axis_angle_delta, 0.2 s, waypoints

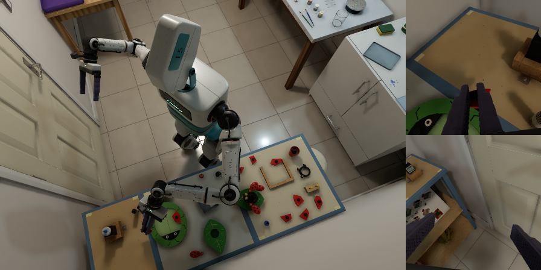R 368 -429 233, 68 34 -65, 12 -92 -36, 128. L 640 243 80, 69 16 -70, 23 -97 1, 13. Base. Camera 458 495 1339, -26 -28 -92, -67 74 -3

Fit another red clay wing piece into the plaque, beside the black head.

right position: 0.0 0.0 0.0; rotation: -0.77 0.22 -0.59 0.1
left position: -1.4 1.9 0.0; rotation: 0.02 0.05 -1.00 8.5; gripper: 0.0
base: 0.0 0.0 0.0
